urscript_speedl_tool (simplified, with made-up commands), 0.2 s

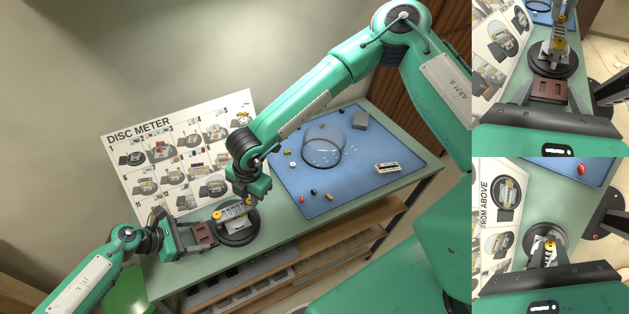R -9 663 405, 0 100 0, 79 0 -61, 21. L -151 734 342, 75 57 34, 41 0 -91, 72. Base. Camera 763, -5 76 64, 100 7 0

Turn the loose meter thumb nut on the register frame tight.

right: speedl(in_tool([0.000, 0.000, 0.000, 0.00, 0.00, 0.00]), a=5)
right: rq_move(254)
left: speedl(in_tool([0.000, 0.000, 0.000, 0.00, 0.00, 0.00]), a=5)
left: rq_move(112)
set_base([0.000, 0.000, 0.00])
